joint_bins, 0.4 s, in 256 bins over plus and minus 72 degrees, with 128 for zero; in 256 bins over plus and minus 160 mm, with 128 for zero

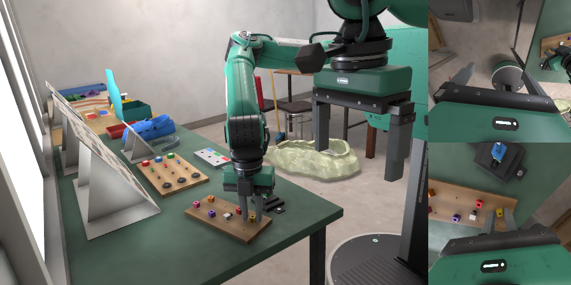R joints 103 8 -120 78 -70 66 15, 640 6 31, 0 1 -100, -73 68 1, 22. L joints 108 45 -90 93 103 -102 49, 609 258 264, 0 0 -100, 0 -100 0, 110. Torso joints 522. Camera 921 532 443, -34 -87 -35, -91 40 -11

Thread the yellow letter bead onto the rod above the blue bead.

128 128 128 128 128 128 128 0 128 128 128 128 128 128 128 255 128
